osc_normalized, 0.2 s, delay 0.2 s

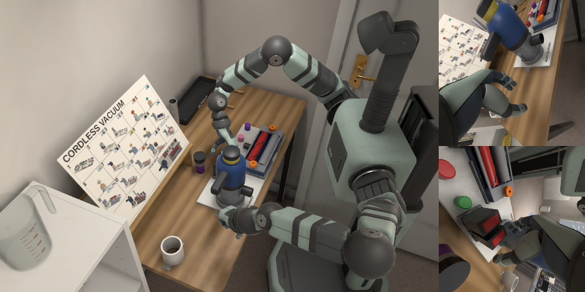R 473 -124 114, 42 36 -83, -86 44 -24, 62, tips 13 2 104, 20 76 106, 5 76 105, -8 34 55. L 446 181 142, -1 1 -100, -50 87 1, 42, tips 12 -12 104, 19 -66 105, 5 -66 105, -9 -34 56. Base. Camera 489 776 1092, -1 -70 -71, -100 1 0

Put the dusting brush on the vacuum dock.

[0.035, -0.025, 0.059, -0.015, 0.016, -0.056, -0.41, -0.001, 0.035, 0.006, 0.000, 0.000, 0.000, 0.000, 0.000, 0.000, 0.000, 0.000, 0.000, 0.000, 0.000, 0.000, 0.000, 0.000, 0.000, -0.03, 0.000, 0.000, 0.000, 0.000, 0.000, 0.000, 0.000, 0.000, 0.000, 0.000, 0.000, 0.000, 0.000, 0.000, 0.000]
